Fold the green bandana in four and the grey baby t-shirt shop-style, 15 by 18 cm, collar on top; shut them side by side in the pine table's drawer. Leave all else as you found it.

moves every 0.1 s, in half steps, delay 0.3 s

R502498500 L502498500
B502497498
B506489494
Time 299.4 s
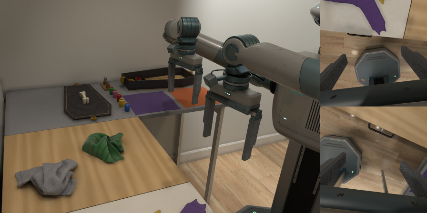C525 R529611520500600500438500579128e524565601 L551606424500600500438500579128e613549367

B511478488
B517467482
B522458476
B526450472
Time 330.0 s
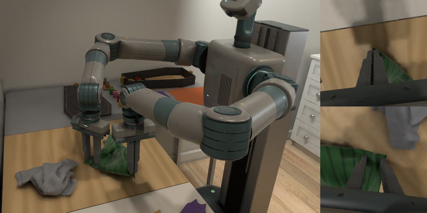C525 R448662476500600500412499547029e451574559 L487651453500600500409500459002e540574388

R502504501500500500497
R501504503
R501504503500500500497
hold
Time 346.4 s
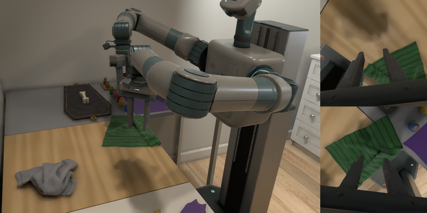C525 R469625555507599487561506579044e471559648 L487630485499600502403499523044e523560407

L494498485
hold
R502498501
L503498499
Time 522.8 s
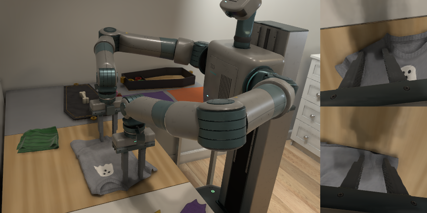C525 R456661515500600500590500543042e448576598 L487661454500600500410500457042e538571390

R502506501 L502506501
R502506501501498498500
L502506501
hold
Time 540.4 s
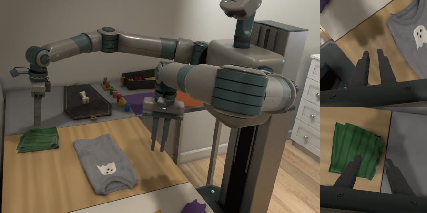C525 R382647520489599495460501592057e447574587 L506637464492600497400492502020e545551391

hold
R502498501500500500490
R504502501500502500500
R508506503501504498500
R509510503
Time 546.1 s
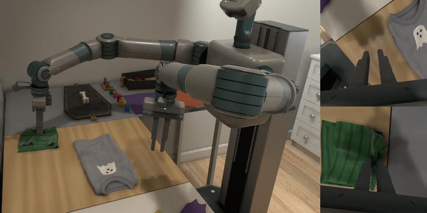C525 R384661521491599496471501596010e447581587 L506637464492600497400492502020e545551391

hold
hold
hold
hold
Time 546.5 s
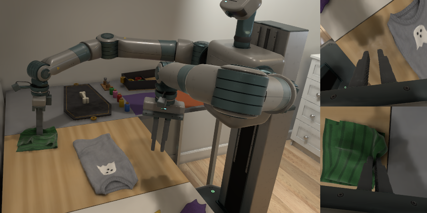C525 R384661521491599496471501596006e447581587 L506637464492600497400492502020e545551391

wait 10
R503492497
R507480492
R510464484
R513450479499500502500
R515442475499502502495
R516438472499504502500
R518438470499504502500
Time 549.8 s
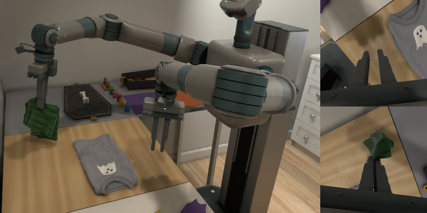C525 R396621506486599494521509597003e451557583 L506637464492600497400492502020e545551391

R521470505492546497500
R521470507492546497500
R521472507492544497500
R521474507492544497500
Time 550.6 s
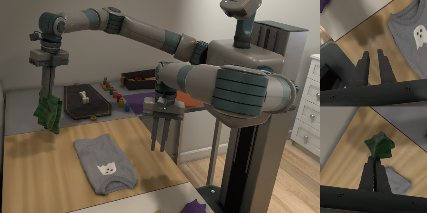C525 R402612507485599493565515575003e452551588 L506637464492600497400492502020e545551391

R524488510494544498500e507484511
R522492510494538498500
R518494508496530499500
R513496504496520499500
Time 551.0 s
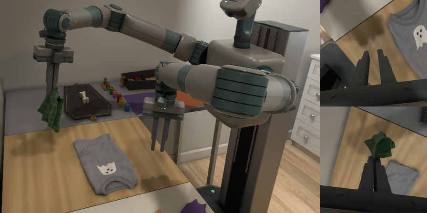C525 R406609509484599493583517553003e453549590 L506637464492600497400492502020e545551391

hold
hold
hold
hold
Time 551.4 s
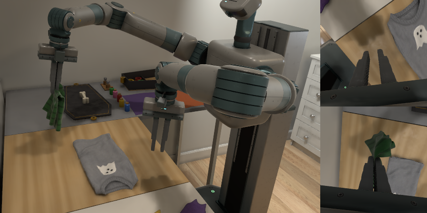C525 R408609510484599493590517541003e454547592 L506637464492600497400492502020e545551391

hold
hold
hold
hold
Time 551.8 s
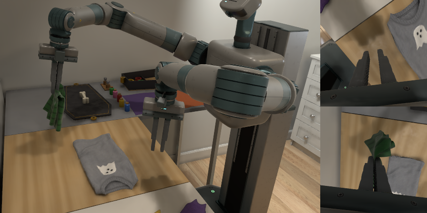C525 R408609510484599493590517540003e454547592 L506637464492600497400492502020e545551391

hold
hold
E499500
E486500
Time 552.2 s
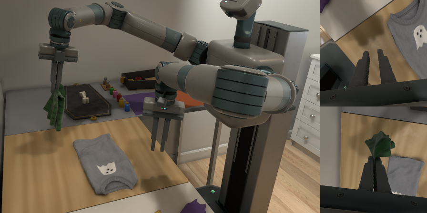C525 R408609510484599493590517540003e454547592 L506637464492600497400492502020e545551391

E462499
E430498
E397496
E369495
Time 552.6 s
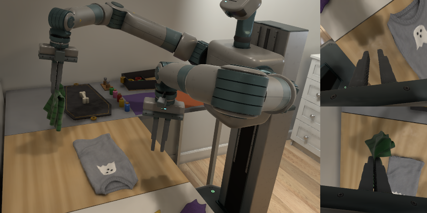C525 R408609510484599493590517540003e454547592 L506637464492600497400492502020e545551391

E350495
E339495
E339495
E349495
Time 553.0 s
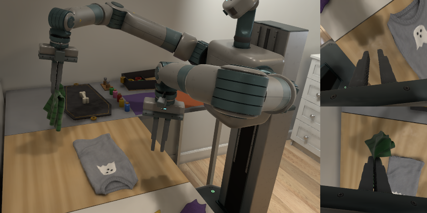C525 R408609510484599493590517540003e454547592 L506637464492600497400492502020e545551391

R501498502 E368495
E395496
E429497
hold
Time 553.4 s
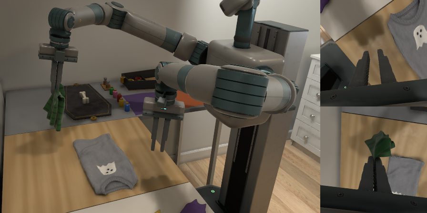C525 R408609510484599493590517540003e454547592 L506637464492600497400492502020e545551391

hold
hold
hold
hold
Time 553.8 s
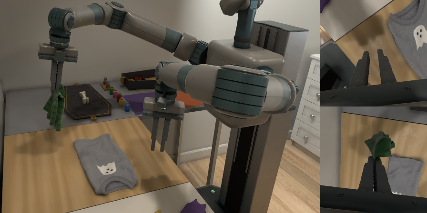C525 R408609510484599493590517540003e454547592 L506637464492600497400492502020e545551391

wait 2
E504500
E516500
E535500
E558500
E582500
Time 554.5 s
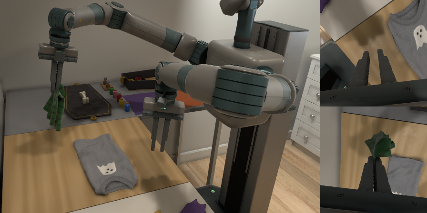C525 R408609510484599493590517540003e454547592 L506637464492600497400492502020e545551391

E605500
E626500
E644500
E660500
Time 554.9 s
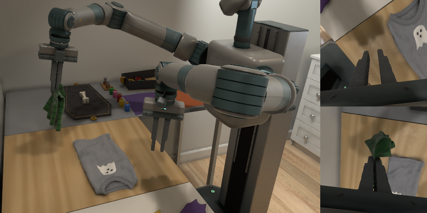C525 R408609510484599493590517540003e454547592 L506637464492600497400492502020e545551391

E673500
E683500
E689500
E692500
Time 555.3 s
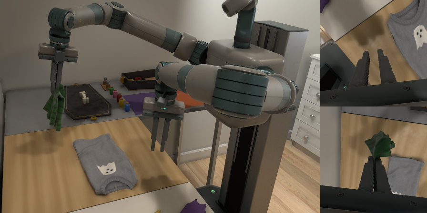C525 R408609510484599493590517540003e454547592 L506637464492600497400492502020e545551391

E692500
E688500
E680500
E668500
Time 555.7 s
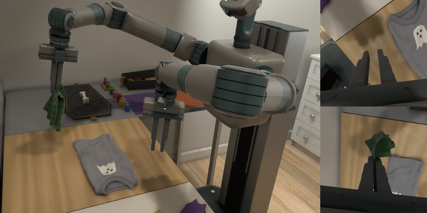C525 R408609510484599493590517540003e454547592 L506637464492600497400492502020e545551391

E654500
E637500
E617500
E596500
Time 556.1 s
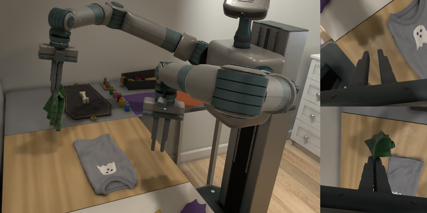C525 R408609510484599493590517540003e454547592 L506637464492600497400492502020e545551391

E572500
E547500
hold
hold
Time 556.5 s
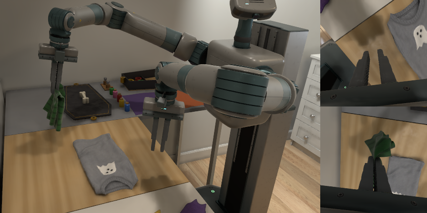C525 R408609510484599493590517540003e454547592 L506637464492600497400492502020e545551391

hold
hold
hold
hold
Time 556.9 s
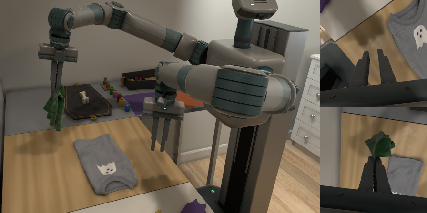C525 R408609510484599493590517540003e454547592 L506637464492600497400492502020e545551391

hold
E494501
E476501
E448502
E416503
E385504
E360504
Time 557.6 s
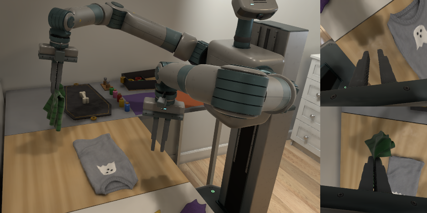C525 R408609510484599493590517540003e454547592 L506637464492600497400492502020e545551391

E342505
E333505
E333505
E342505
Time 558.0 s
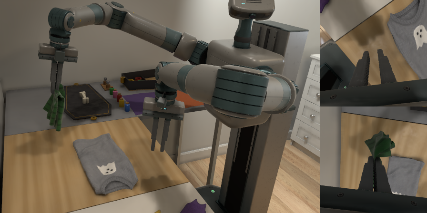C525 R408609510484599493590517540003e454547592 L506637464492600497400492502020e545551391

E359504
E383504
E414503
E448502
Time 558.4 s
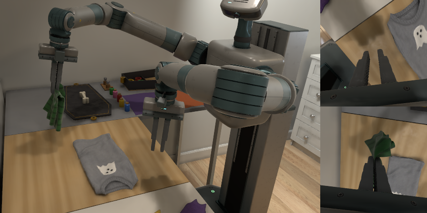C525 R408609510484599493590517540003e454547592 L506637464492600497400492502020e545551391

hold
hold
hold
hold
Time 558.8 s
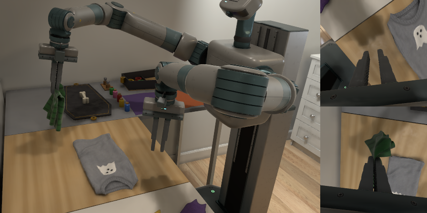C525 R408609510484599493590517540003e454547592 L506637464492600497400492502020e545551391

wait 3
B495500500
B487500500
B476500500
B466500499
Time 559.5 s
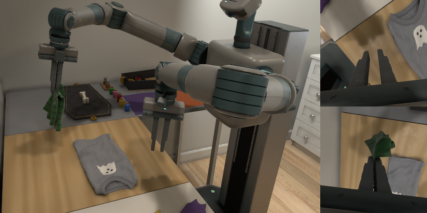C525 R408609510484599493590517540003e454547592 L506637464492600497400492502020e545551391

B456500499
B448500499
B442500500
B437500499
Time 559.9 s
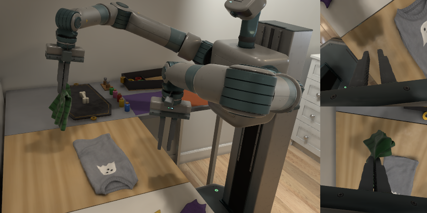C525 R420609515484599493590517540003e466547598 L518637470492600497400492502020e557551396

B432500499
B429500499
B427500499
B427500499
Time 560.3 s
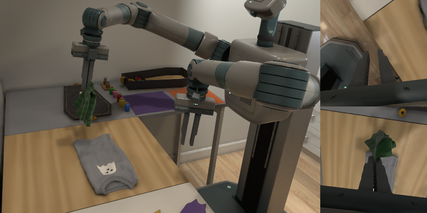C525 R440609524484599493590517540003e490547608 L538637478492600497400492503020e580551407

B429500499
B432500500
B436500499
B441500499
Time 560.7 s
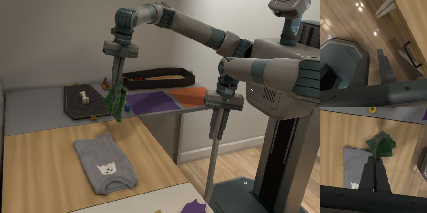C525 R468609537484598493590517539003e517547620 L566637491492600497400492503020e607551419

B448500499
B456500500
B465500500
B475500500
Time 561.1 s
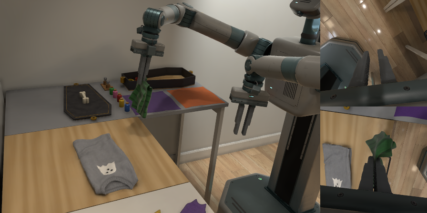C525 R494608548484598493590517539003e540547630 L592637502492600497400492503020e630551428

B485500500
hold
hold
hold
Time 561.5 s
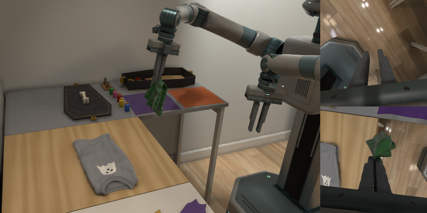C525 R504609553484598493590517539003e551547634 L602637506492600497400492503020e640551433

hold
hold
hold
hold
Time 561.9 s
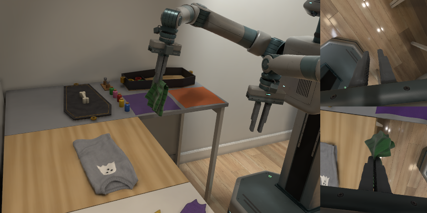C525 R504609552484599493590517539003e551547634 L602637506492600497400492503020e640551433

hold
R502498501
hold
hold
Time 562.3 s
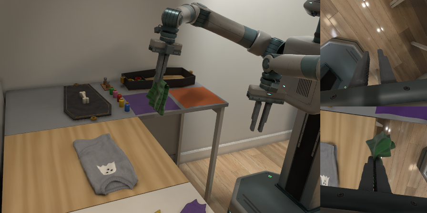C525 R504609553484599493590517539003e551547635 L602637506492600497400492503020e640551433

hold
hold
hold
hold
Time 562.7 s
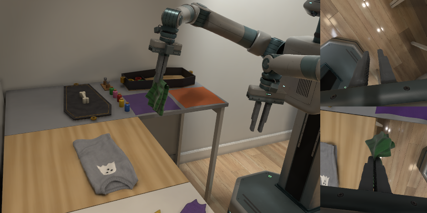C525 R504609553484599493590517539003e551547635 L602637506492600497400492503020e640551433

hold
hold
hold
hold
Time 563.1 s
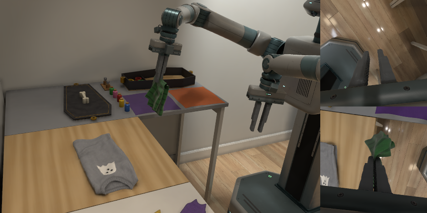C525 R504609553484599493590517539003e551547635 L602637506492600497400492503020e640551433

hold
hold
hold
hold
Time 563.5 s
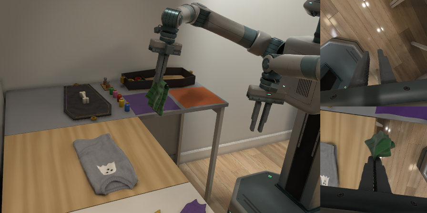C525 R504609553484599493590517539003e551547635 L602637506492600497400492503020e640551433

hold
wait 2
L484504503498496506506
L465512505498492512500
L434526510496484520500
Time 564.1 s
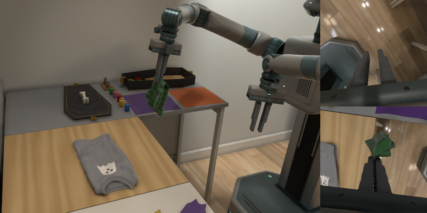C525 R504609553484599493590517539003e551547635 L602637506492600497400492503020e640551433

L412534513496478526500
L396542514494474532500
L389542516493474534500e432532547
L389544516493474535500e431532551
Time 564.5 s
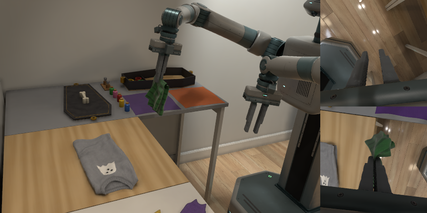C525 R504609553484599493590517539003e551547635 L594640507485599494401484497026e636553435

L389544518493474535500
L391544519494478532500
L392544521495482528500
L393544524498486525500
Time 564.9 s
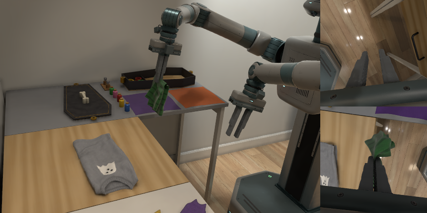C525 R504609553484599493590517539003e551547635 L574648510467593486408465482026e625558443

L394546526499488521500
L394546526499490521500e449552553
L396548527498490520500
L398550523498490520500
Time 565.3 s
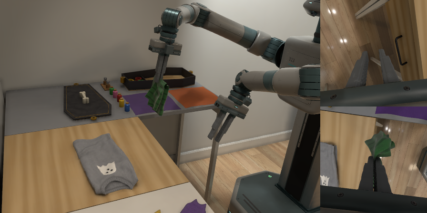C525 R504609553484599493590517539003e551547635 L557656514457588481415454475026e615566451

L397554519498490520500
L401560512498490518500
L403564506499492515500
L409568502500494513500
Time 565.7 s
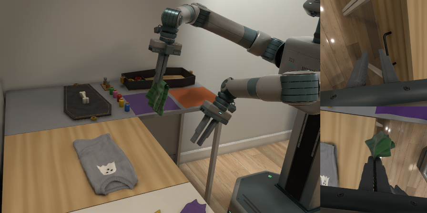C525 R504609553484599493590517539003e551547635 L540664517450584477421445471026e608574460

Re497504495 L413570497501496511500e478564541
L427564493
L443550494499498508500
L466530495
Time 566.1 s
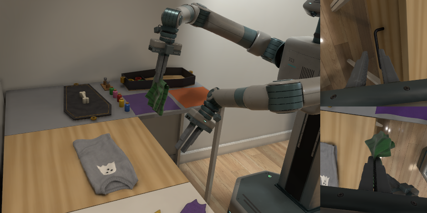C525 R504609553484599493590517539003e551547635 L526675518446580475426440468026e603585467

hold
hold
L501500498
hold
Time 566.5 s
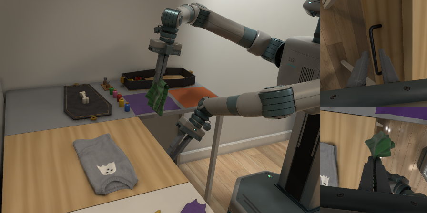C525 R504609553484599493590517539003e551547635 L520681517444579475428438468026e601590471

hold
hold
hold
L503498497
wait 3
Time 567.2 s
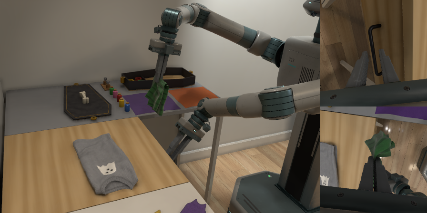C525 R504609553484599493590517539003e551547635 L520681517444579475428438468026e601590471

L502496501
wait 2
L499504497
L493510496
L488520492
L482526492502502501500
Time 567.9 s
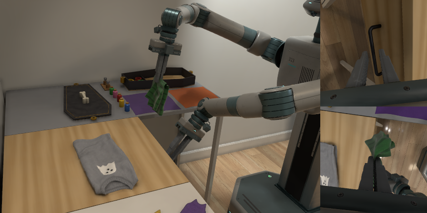C525 R504609553484599493590517539003e551547635 L520681517444579475428438468026e601590471

L480532491
L478532489
L482528490
L485522493500500500500
